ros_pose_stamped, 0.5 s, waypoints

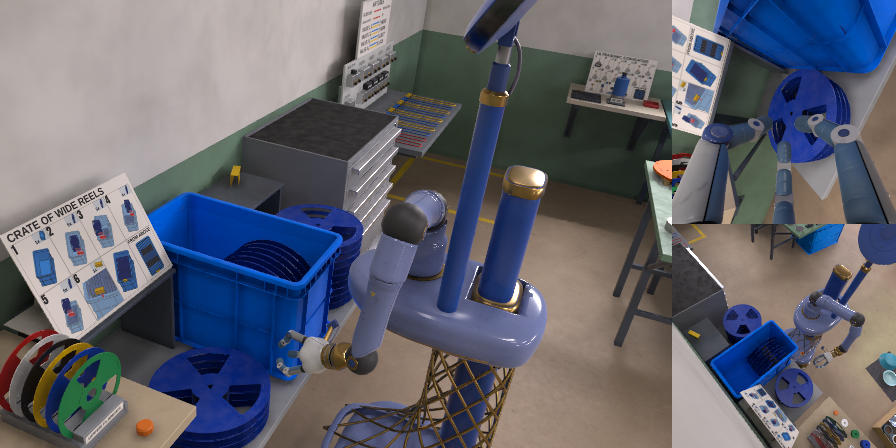R 287 332 276, 84 -24 -48, -45 15 -88, 30, tips 0 -23 146, 20 12 147, -19 11 147. Base. Camera -183 1425 1293, 29 -83 -47, -92 -37 10
pose: {position: {x: 0.2867, y: 0.3324, z: 0.2756}, orientation: {x: -0.510, y: 0.691, z: -0.406, w: 0.311}}
gripper: {position: 0.0297}
thumb: {thumb_x: 0.0000, thumb_y: -0.0233, thumb_z: 0.1463}
index: {index_x: 0.0196, index_y: 0.0115, index_z: 0.1468}
middle: {middle_x: -0.0194, middle_y: 0.0114, middle_z: 0.1469}
base: {forward: 0.0000, left: 0.0000, turn_left: 0.000}

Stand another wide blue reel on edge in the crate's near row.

pose: {position: {x: 0.2555, y: 0.3485, z: 0.1249}, orientation: {x: -0.542, y: 0.575, z: -0.440, w: 0.426}}
gripper: {position: 0.0306}
index: {index_x: 0.0200, index_y: 0.0115, index_z: 0.1461}
middle: {middle_x: -0.0191, middle_y: 0.0113, middle_z: 0.1466}
base: {forward: 0.0001, left: 0.0002, turn_left: 0.000}
